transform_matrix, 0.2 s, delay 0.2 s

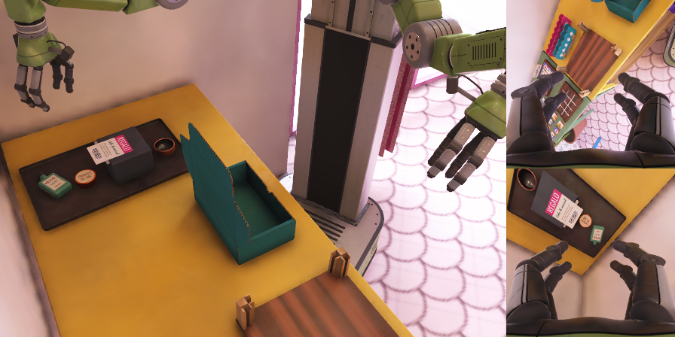R 606 -428 289, 5 -2 -100, 98 18 5, 64, tips 18 -40 147, 18 40 147, -18 40 147, -18 -40 147. L 451 395 346, 52 -29 -81, -86 -14 -50, 80, tips 18 48 147, 18 -47 147, -18 -47 147, -18 47 147. Base. Camera 1124 437 922, -61 -39 -69, -53 85 0
right matrix: -0.180 0.982 0.051 0.606 0.983 0.181 -0.021 -0.428 -0.030 0.046 -0.998 0.289; gripper: 0.064; thumb: 0.018 -0.040 0.147; index: 0.018 0.040 0.147; middle: -0.018 0.040 0.147; ring: -0.018 -0.040 0.147
left matrix: -0.028 -0.855 0.518 0.451 -0.948 -0.142 -0.285 0.395 0.318 -0.499 -0.806 0.346; gripper: 0.080; thumb: 0.018 0.048 0.147; index: 0.018 -0.047 0.147; middle: -0.018 -0.047 0.147; ring: -0.018 0.047 0.147
base: 0.000 0.000 0.000

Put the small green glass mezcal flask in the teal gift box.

right matrix: 0.026 0.999 0.046 0.651 1.000 -0.025 -0.018 -0.473 -0.017 0.047 -0.999 0.298; gripper: 0.065; thumb: 0.018 -0.041 0.147
left matrix: -0.650 -0.559 0.514 0.451 -0.745 0.600 -0.290 0.395 -0.146 -0.572 -0.807 0.346; thumb: 0.018 0.049 0.147; ring: -0.018 0.048 0.147
